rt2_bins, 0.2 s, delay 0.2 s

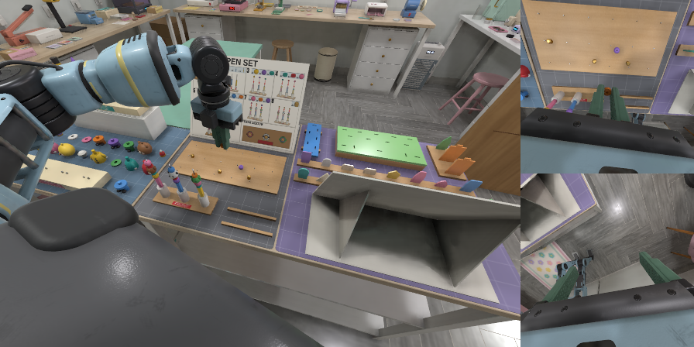R 390 -467 352, 0 0 -100, 0 -100 0, 110. L 509 343 155, 0 1 -100, 10 -100 -1, 13. Base. Head 30 48. Camera 184 39 513, 58 33 -74, 50 -87 0

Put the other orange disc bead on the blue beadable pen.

0 128 128 128 128 128 128 0 99 146 132 127 128 128 230 128 128 128 128 128
